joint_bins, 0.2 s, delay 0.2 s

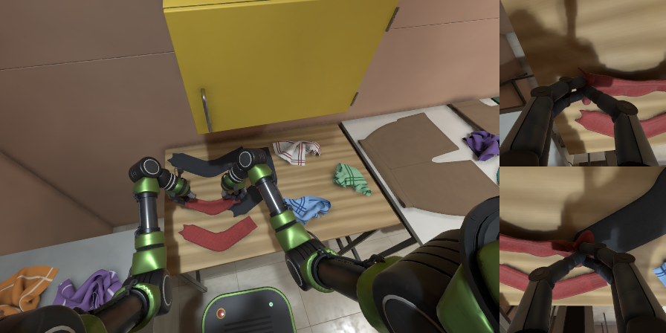R joints -17 13 92 40 -96 106, 515 -13 842, 1 0 -100, 16 -99 0, 0, tips 0 -5 142, 12 5 144, -12 4 144. L joints 4 11 95 41 -110 83, 532 188 840, 8 0 -100, -23 -97 -2, 0, tips 0 6 142, 12 -4 144, -12 -5 144. Torso joints 626. Base. Head -9 54. Camera 106 -10 1622, 57 -9 -82, -15 -99 0

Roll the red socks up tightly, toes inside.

126 119 141 128 126 132 0 128 128 128 128 128 128 128 128 128 127 118 142 129 126 131 0 128 128 128 128 128 128 128 128 128 128 128 128 128 128 128
